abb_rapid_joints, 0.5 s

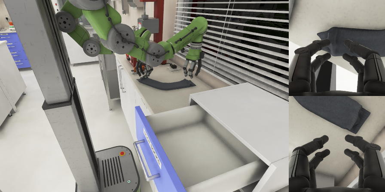R joints -16 29 20 63 121 147 111, 589 -54 1006, 0 0 -100, 90 43 0, 35, tips 19 -25 146, 18 26 147, -18 25 147, -18 -25 147. L joints -7 -45 70 81 130 134 -98, 368 162 947, 0 0 -100, 56 -83 0, 29, tips 18 23 147, 18 -22 146, -18 -22 146, -18 22 146. Torso joints 822. Base. Camera 76 -756 1367, 26 81 -52, 95 -31 -2
T_ROB_R: MoveAbsJ [-15.8,28.7,20.2,63.3,120.8,147.0,111.1], vmax, fine, tool0;
T_ROB_R: g_MoveTo 34.6;
T_ROB_R: Set_thumb [18.6,-25.0,146.4];
T_ROB_R: Set_index [18.4,25.5,146.6];
T_ROB_R: Set_middle [-18.4,25.1,146.7];
T_ROB_R: Set_ring [-18.4,-25.1,146.8];
T_ROB_L: MoveAbsJ [-7.3,-45.2,69.9,81.0,130.4,133.8,-98.4], vmax, fine, tool0;
T_ROB_L: g_MoveTo 28.7;
T_ROB_L: Set_thumb [18.3,22.7,146.6];
T_ROB_L: Set_index [18.4,-21.9,146.3];
T_ROB_L: Set_middle [-18.4,-21.8,146.1];
T_ROB_L: Set_ring [-18.4,22.1,146.0];
Set_torso [821.5];
Set_base [0.0,0.0,0.0];

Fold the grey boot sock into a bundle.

T_ROB_R: Set_thumb [18.6,-25.0,147.1];
T_ROB_R: Set_index [18.4,25.4,146.7];
T_ROB_R: Set_middle [-18.4,25.6,146.7];
T_ROB_R: Set_ring [-18.4,-25.7,146.8];
T_ROB_L: MoveAbsJ [-5.7,-46.4,70.0,81.7,130.9,133.0,-101.0], vmax, fine, tool0;
T_ROB_L: g_MoveTo 39.7;
T_ROB_L: Set_thumb [18.3,27.4,146.5];
T_ROB_L: Set_index [18.4,-27.6,146.2];
T_ROB_L: Set_middle [-18.4,-27.5,146.1];
T_ROB_L: Set_ring [-18.4,28.4,146.0];
Set_base [0.1,0.0,0.0];
